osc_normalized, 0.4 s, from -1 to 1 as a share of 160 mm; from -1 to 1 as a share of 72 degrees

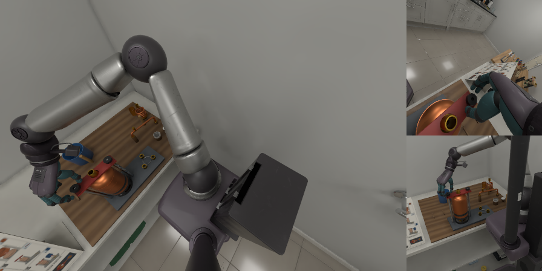R 403 289 1031, 0 0 -100, -42 91 0, 40, tips 15 19 124, 24 74 125, 6 75 125, -10 40 66, -21 39 59. Base. Camera -18 99 1548, 30 -42 -86, -81 -58 0

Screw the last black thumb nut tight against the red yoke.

[0.002, -0.001, -0.003, 0.002, -0.003, 0.648, 0.16, 0.000, 0.000, 0.000, 0.000, 0.000, 0.000, 0.000, 0.000, 0.000, 0.000, 0.000, 0.000, 0.000, 0.000, 0.000, 0.000, 0.000, 0.000]
